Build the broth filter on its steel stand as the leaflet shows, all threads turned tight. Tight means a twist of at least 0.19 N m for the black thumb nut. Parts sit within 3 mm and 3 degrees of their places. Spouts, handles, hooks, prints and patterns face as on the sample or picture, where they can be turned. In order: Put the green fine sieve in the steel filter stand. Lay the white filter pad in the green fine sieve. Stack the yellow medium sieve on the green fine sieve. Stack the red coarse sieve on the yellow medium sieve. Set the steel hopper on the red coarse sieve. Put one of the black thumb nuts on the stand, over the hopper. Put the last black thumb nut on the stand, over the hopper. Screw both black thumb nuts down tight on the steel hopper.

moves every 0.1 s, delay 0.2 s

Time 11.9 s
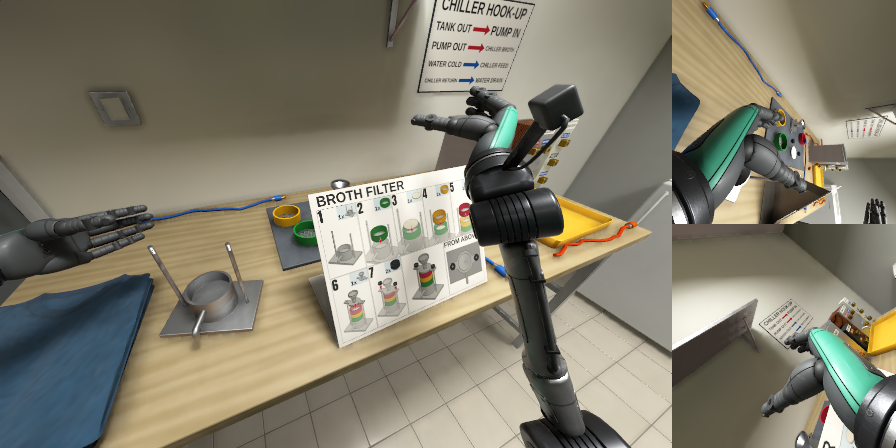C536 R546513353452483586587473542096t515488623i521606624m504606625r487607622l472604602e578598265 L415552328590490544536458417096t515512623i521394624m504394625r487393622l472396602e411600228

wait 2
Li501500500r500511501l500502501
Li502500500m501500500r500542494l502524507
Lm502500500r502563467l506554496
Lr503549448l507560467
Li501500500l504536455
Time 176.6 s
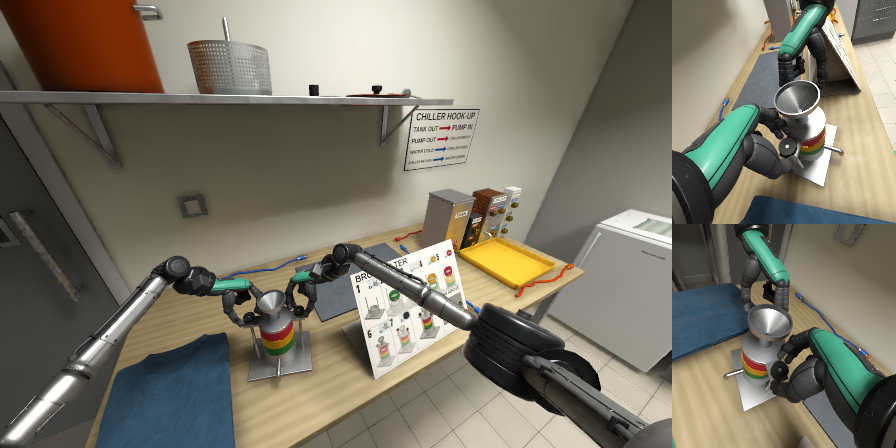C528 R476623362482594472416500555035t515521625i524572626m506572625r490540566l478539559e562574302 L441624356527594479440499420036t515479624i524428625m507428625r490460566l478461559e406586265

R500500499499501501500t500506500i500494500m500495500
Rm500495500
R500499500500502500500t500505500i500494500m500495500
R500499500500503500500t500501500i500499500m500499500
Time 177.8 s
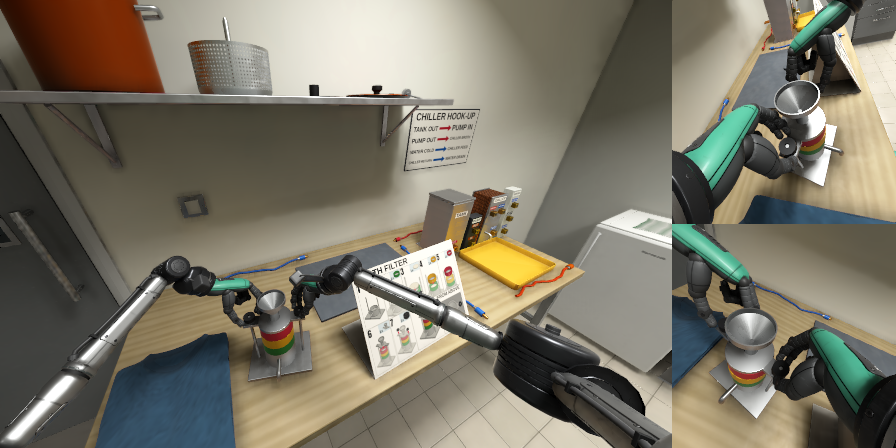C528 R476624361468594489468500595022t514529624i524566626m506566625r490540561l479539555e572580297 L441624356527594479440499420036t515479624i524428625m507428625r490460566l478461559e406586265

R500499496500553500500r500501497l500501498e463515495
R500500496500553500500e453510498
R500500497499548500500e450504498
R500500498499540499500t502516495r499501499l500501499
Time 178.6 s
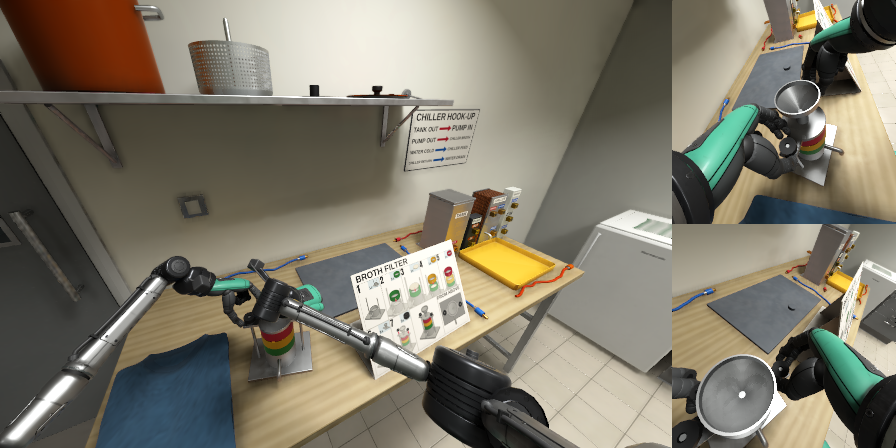C528 R476624361477594526575500567022t515528624i524565625m506564625r490542557l478542551e545586293 L442624356527594479440499420036t515479624i524428625m507428625r490460566l478461559e406586265

Rt502516496i498491498m500494498
R501500500m500495498
Rt500507498i499496499m500498499
R501500500500497500500t500499500i500501500m500501500 L501500499500499500500
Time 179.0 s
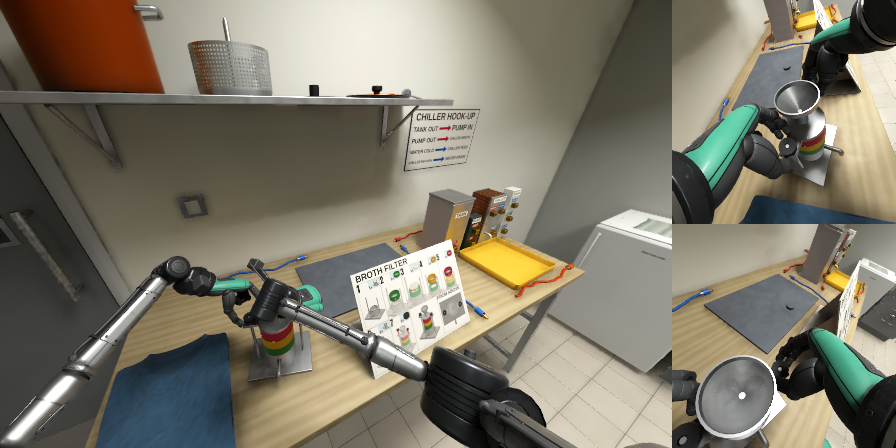C528 R476623361477594526575500566021t515528624i524565626m506564625r490543556l478542551e544586293 L442624356527594479440499420036t515479624i524428625m507428625r490460566l478461559e406586265

R501500500500489500500t500499500m500502500 L500500499500492500500
R501499500500479500500t500499500i500502500m500502500 L499499499500484500500
R502499501500469500500t500498500i500502500m500503501e537499504 L499499498500476499500
R502499501500461500500t500496499i500504499m500504500 L499500497500470499500
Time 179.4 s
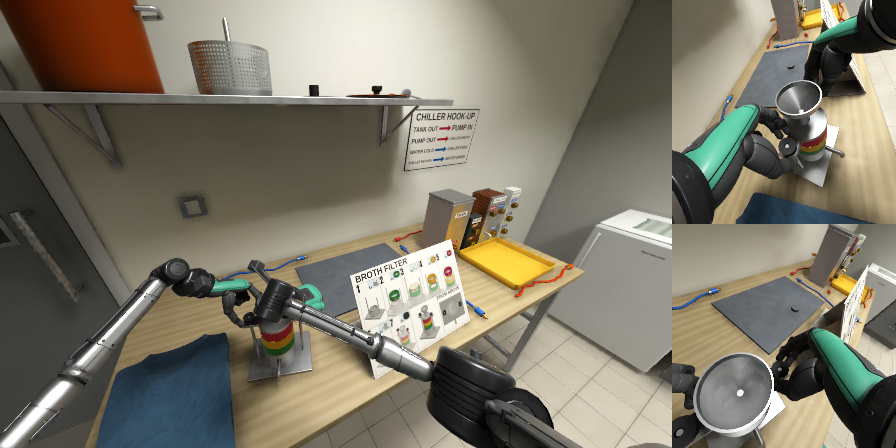C528 R476623361474594522563500577026t516525625i524567626m506565625r490543556l478542551e550587294 L441624356529594482450499414036t515479624i524428625m507428625r490460566l478461559e405587262

R501499502500455500500i500505499m500505500r500500503l501498502 L499500497500466500500e496514473
R500499503501452500500t499498500r500499504l500499503 L500500497500464500500
R500499503501451501500i500502500r500498507l500498505 L501500497500464499500
R500499503500452501500r500500504 L501499498500464499500
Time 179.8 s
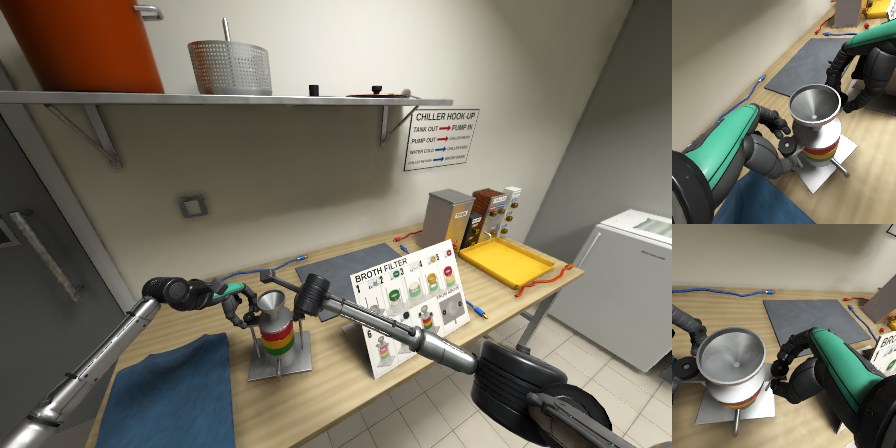C528 R476624361467594502505500600034t516522624i524572625m506571625r490542559l478541553e567584296 L441624355534594498496499400036t515479624i524428625m507428625r490460566l479461559e403593251

R499498504500454501500r500500503 L501499498500466500500
R498498504500457501500r500500502l501500502 L500500499500468500500
R498498504501462501500r500500502 L501501499500470500500
R497498503501467501500r500500502l500500502 L501500499500474500500
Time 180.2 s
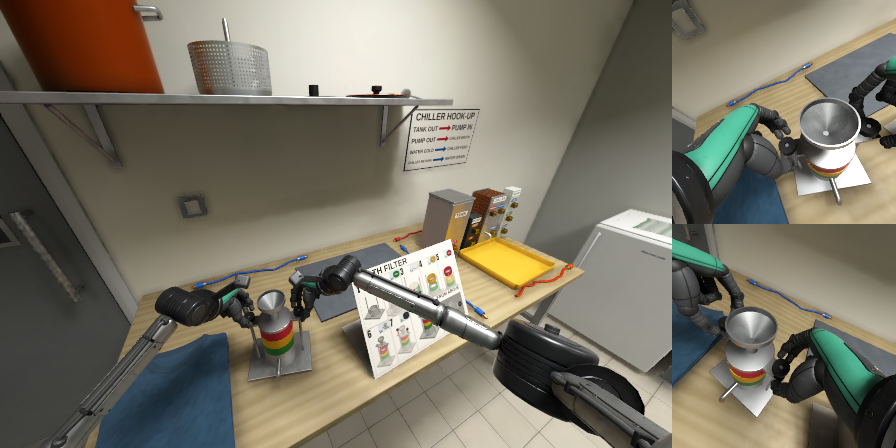C528 R476624361473594479441501581035t515522624i524572625m506571625r490541564l478539557e570576300 L441623355531594515545500411036t515479624i524428625m507428625r490460566l479461559e409599247

R497499501501476501500 L501501499500482500500
R498499500500488500500r500499501l500500501 L501501499499491500500
hold
hold
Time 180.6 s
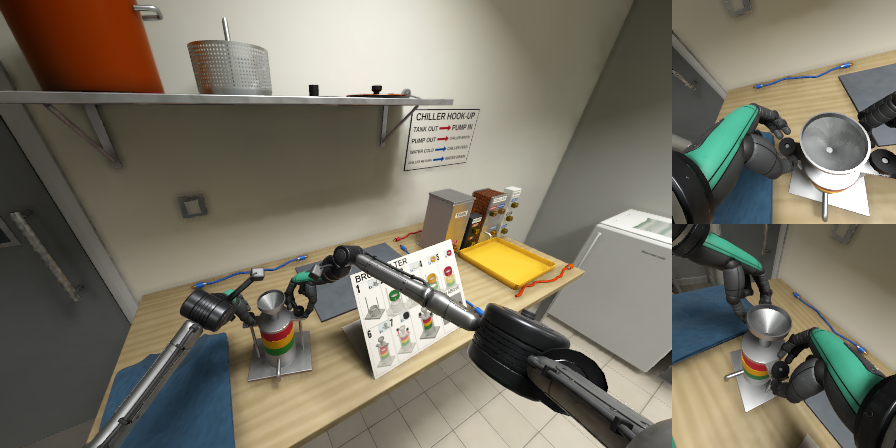C528 R476623361481594471417500555035t515522624i524572625m506571625r490541566l478539559e563574302 L441624355525594523568500426036t515479624i524428625m507428625r490460566l479461559e416602248

hold
Rt500505500i500496500m500496500 L500500501500501500500t500495500i500505500m500505500
R500500500501500500500t500511500i500490500m500490500 Lt500489500i500510500m500510500
Rt500504499i499499500m500499500 L500501500500501500500t500495499i499502500m500502500
Rt501513497i499495499m500496498r500500498l501500499 Lt501486496i499504498m499504498r500500498l500500499
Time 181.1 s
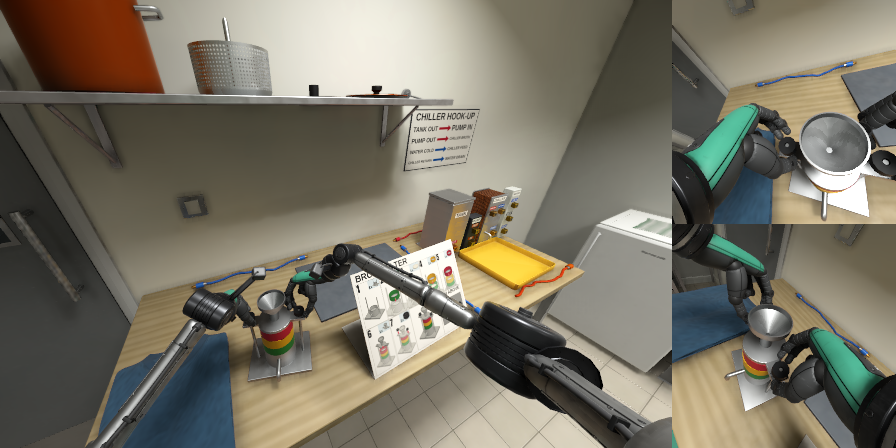C528 R476623361481594471417500555030t515524624i524570625m506569625r490540566l478539559e563574303 L441624355525594523567500426030t515476624i524431625m507431625r490460566l479461559e416602249

Rt502525491i498491497m500490495r500500497l501500497 L499500500500501500500t503475491i498509496m499509495r500500497l501500497
Rt503531487i498486495m500486494r500500497 L499500501500503500500t503470488i498514496m499514494r500500497
Rt503530488r500500497l500500498 L498499501500512500500i498513496r500500497l501499497
Rt503530488i499486496m499485494r500500497l500500498 L497499501500522500500t503470489i498515496m500514495r500500497
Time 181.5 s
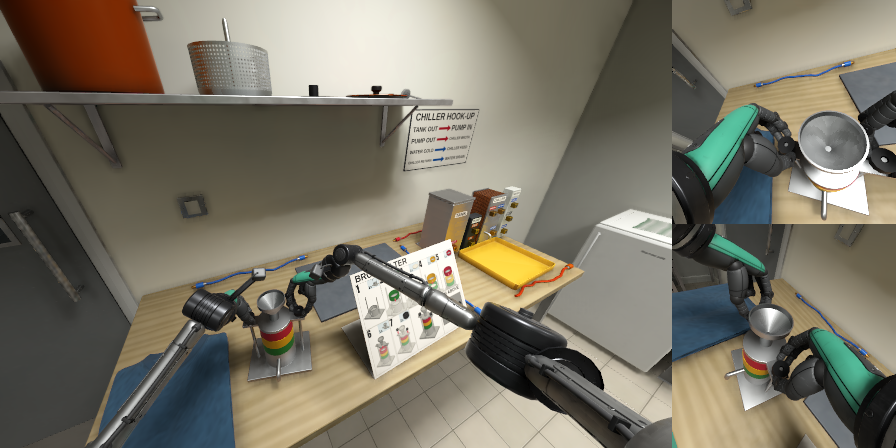C528 R476623361481594472416500555021t515529624i523566625m506566624r490540564l479539557e562574303 L441624355526594522566500425022t515471624i523434624m506434624r490460563l479461557e415602248

Rr500500497l501501498 L497500502500532500500r500500497l500500498
Rr500500497l501501498 L498500503500540501500t503470488i499515495r500500497l500500498
Rr500501497l500501498 L499501503500544501500l500500498
L499501504500546500500t502470488i498515495r500499498l500499498
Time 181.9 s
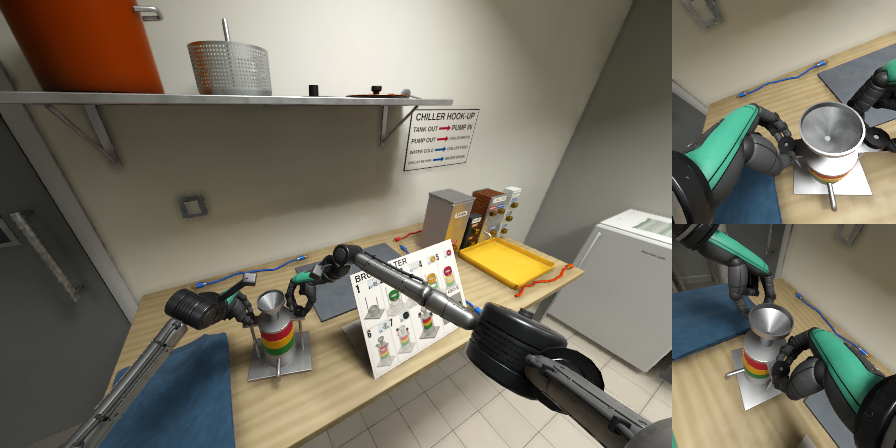C528 R476623361481594472416500555020t515530624i524564625m506565624r490540560l479540554e563574303 L441624355532594511534499406021t516471624i523435625m506435624r490460560l479460554e406597248

Rt503531487r500501498l500500498 L500501504500545499500
L501500504500542499500
L502500504501536500500m500512495r499499499l500499499
Rr499501499l500501499 L502500503501529500500
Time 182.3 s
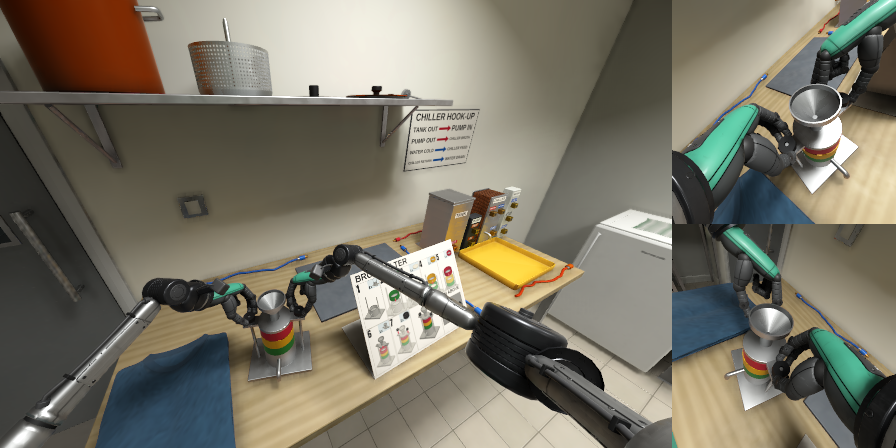C528 R476623361482594472416500555020t515529624i524564625m506565624r490541557l479541552e563574303 L441624355532594489470499405021t516471624i523435625m506436624r490459558l479459552e402588258

L502500502500517500500
Lt499469487r500499499
hold
hold
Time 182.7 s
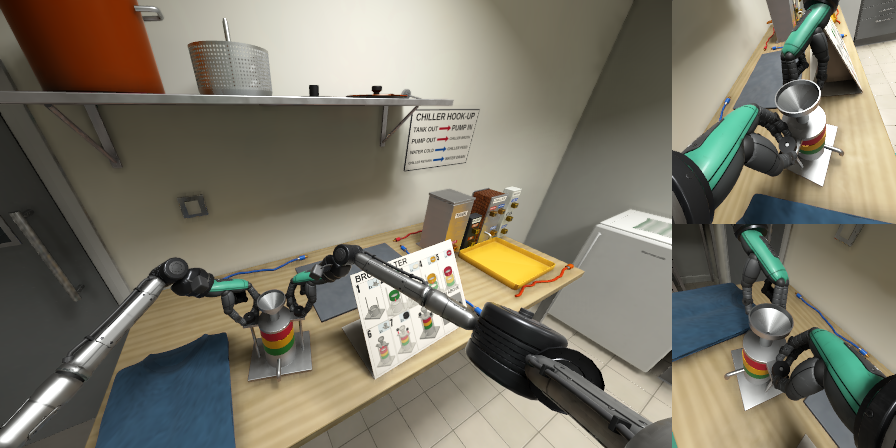C528 R476623361482594472416500555020t515529624i524564625m506565624r490542556l478542551e563574303 L441624356527594479440500420021t518471624i523435625m506437624r490458557l478458551e405585266

R500499501500511501500
R502499500500523501500
R503499499499532500500e522510490 Lt498469487m500510496
R503500499499538500500
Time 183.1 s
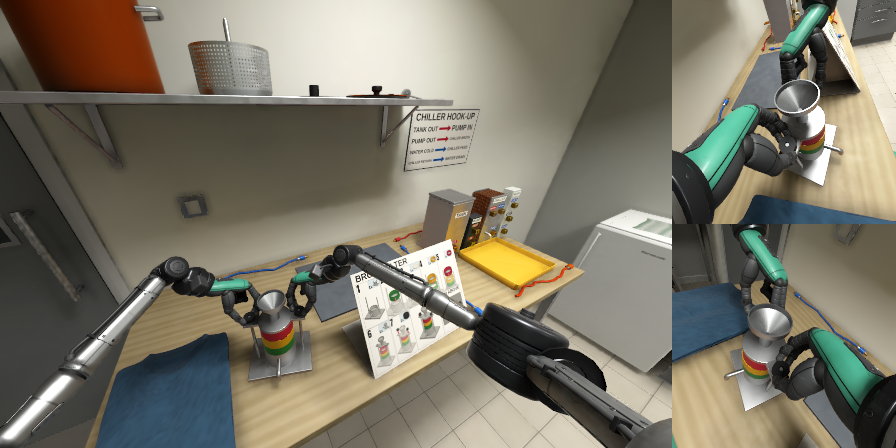C528 R476623361478594474423500564020t515529624i524564625m506565624r490542556l478542551e568575301 L441624356527594479440500420021t517471624i523435625m506436624r490458556l478458551e405585266

R502500498500542501500
R502500498500544501500
R501499498499545501500 Lt497469487
R500499499499544500500
